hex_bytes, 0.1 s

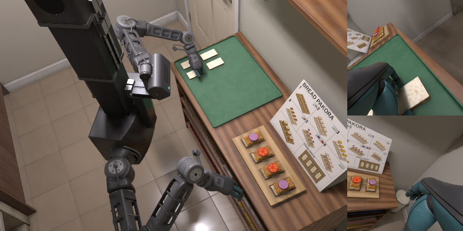R 4 1270 449, 0 100 0, 98 0 -21, 96, tips 15 -12 123, 21 106 124, 4 106 125, -13 107 122. L -104 1597 1276, -1 100 1, -41 -2 91, 32, tips 15 -14 109, 16 -79 109, 6 -44 74, -10 -40 66. Base. Camera 2404, -12 84 53, 99 14 0

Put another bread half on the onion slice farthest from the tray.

8008008008008008000008008008008008008008008008008008008008027FE811800800800B667FB7FC80C800800800800800800800800800800800800
